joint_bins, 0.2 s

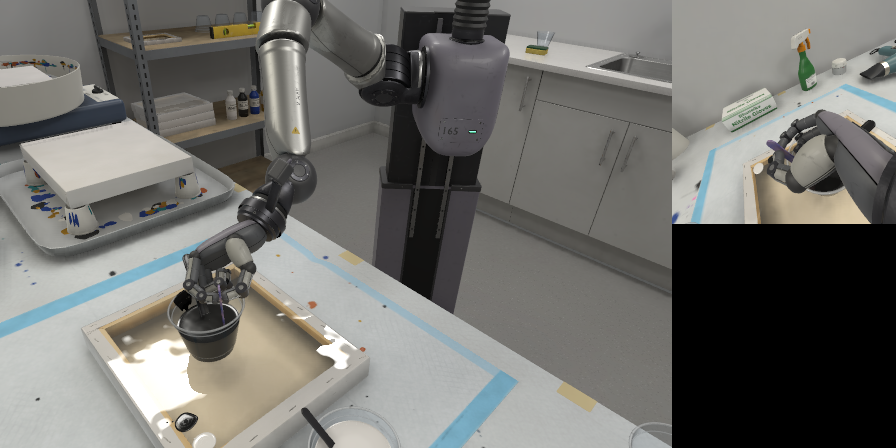R joints 138 38 4 97 -150 -38 -148, 636 -379 146, 89 16 -43, 10 -98 -16, 0, tips 14 28 90, 17 40 91, 6 38 54, -9 36 48. Torso joints 761. Camera 1035 -246 505, -85 0 -52, -2 100 3

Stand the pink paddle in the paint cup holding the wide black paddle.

150 133 116 147 126 126 126 11 128 125 129 128 131 129 128 128 128 128 128 128 128
